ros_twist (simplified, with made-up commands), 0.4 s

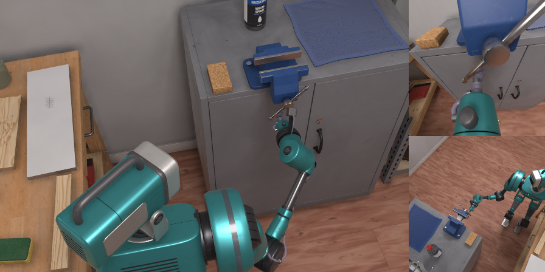R 497 -413 901, 98 0 -17, 2 -99 12, 40. Camera -401 -102 2069, 59 -6 -80, -18 -98 -6

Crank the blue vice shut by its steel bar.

twist: {linear: {x: 0.004, y: 0.002, z: 0.200}, angular: {x: 0.00, y: 0.00, z: 0.00}}
gripper: {position: 0.040}
